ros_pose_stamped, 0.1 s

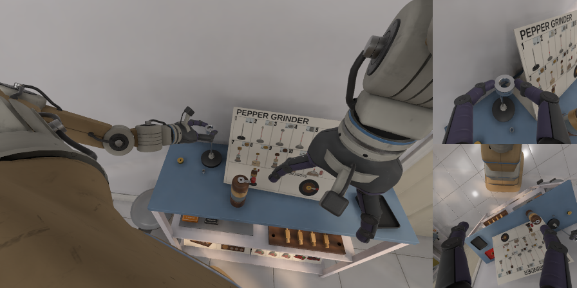R 283 30 406, 0 0 -100, 0 100 0, 126, tips 0 -74 146, 0 74 147. L 437 406 207, 88 -9 -47, -10 -100 0, 31, tips 0 24 146, 0 -24 146. Base. Head 41 49. Camera 74 55 712, 49 43 -76, 66 -75 0
right_pose: {position: {x: 0.2829, y: 0.0298, z: 0.4060}, orientation: {x: 0.000, y: -1.000, z: 0.001, w: 0.001}}
right_gripper: {position: 0.1261}
right_thumb: {thumb_x: 0.0000, thumb_y: -0.0744, thumb_z: 0.1461}
right_index: {index_x: 0.0000, index_y: 0.0736, index_z: 0.1467}
left_pose: {position: {x: 0.4374, y: 0.4057, z: 0.2074}, orientation: {x: 0.855, y: -0.042, z: 0.516, w: 0.025}}
left_gripper: {position: 0.0310}
left_thumb: {thumb_x: 0.0000, thumb_y: 0.0238, thumb_z: 0.1456}
left_index: {index_x: 0.0000, index_y: -0.0238, index_z: 0.1462}
base: {forward: 0.0000, left: 0.0000, turn_left: 0.000}
head: {pan: 0.718, tilt: 0.856}

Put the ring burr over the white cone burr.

right_pose: {position: {x: 0.2829, y: 0.0298, z: 0.4059}, orientation: {x: 0.000, y: -1.000, z: 0.001, w: 0.001}}
left_pose: {position: {x: 0.4501, y: 0.4169, z: 0.2074}, orientation: {x: 0.856, y: -0.035, z: 0.516, w: 0.022}}
left_gripper: {position: 0.0160}
left_thumb: {thumb_x: 0.0000, thumb_y: 0.0120, thumb_z: 0.1422}
left_index: {index_x: 0.0000, index_y: -0.0068, index_z: 0.1402}
base: {forward: -0.0001, left: 0.0001, turn_left: 0.000}
